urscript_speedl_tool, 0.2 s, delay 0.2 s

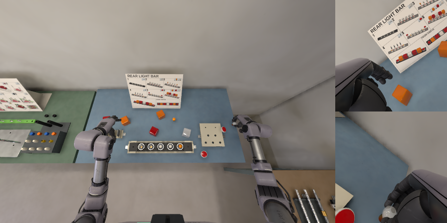R 505 805 263, 0 100 0, -1 0 100, 16, tips 15 31 124, 22 62 126, 5 62 125, -11 40 60, -27 37 54. L -309 661 181, 0 100 0, 0 0 -100, 96, tips 15 12 123, 26 -105 124, 5 -106 125, -16 -106 122, -40 -102 103. Base. Head 0 66. Camera 892, 0 91 41, 100 0 0

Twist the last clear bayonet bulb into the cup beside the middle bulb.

speedl(in_tool([0.138, -0.153, -0.002, -0.02, -0.04, -0.52]), a=5) # right
rq_move(252) # right
set_thumb([0.000, 0.000, 0.000]) # right
set_index([0.000, 0.000, 0.000]) # right
set_middle([0.000, 0.000, 0.000]) # right
set_ring([0.000, 0.000, 0.000]) # right
set_little([0.000, 0.000, 0.000]) # right
speedl(in_tool([0.000, 0.000, 0.000, 0.00, 0.00, 0.00]), a=5) # left
rq_move(0) # left
set_thumb([0.000, 0.000, 0.000]) # left
set_index([0.000, 0.000, 0.000]) # left
set_middle([0.000, 0.000, 0.000]) # left
set_ring([0.000, 0.000, 0.000]) # left
set_little([0.000, 0.000, 0.000]) # left
set_base([0.000, 0.000, 0.00])
set_head([0.00, 0.00])
